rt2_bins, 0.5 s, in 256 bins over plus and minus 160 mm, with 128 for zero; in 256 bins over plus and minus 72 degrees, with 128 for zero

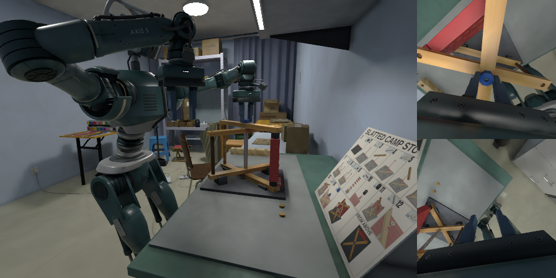R 377 -283 335, -1 -1 -100, -65 -76 1, 43. L 488 102 285, -1 0 -100, -74 -68 1, 29. Base. Camera 607 -764 375, -31 93 -19, 95 31 -3

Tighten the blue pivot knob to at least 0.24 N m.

0 128 128 128 128 128 128 156 128 128 128 129 127 22 255 128 128 128
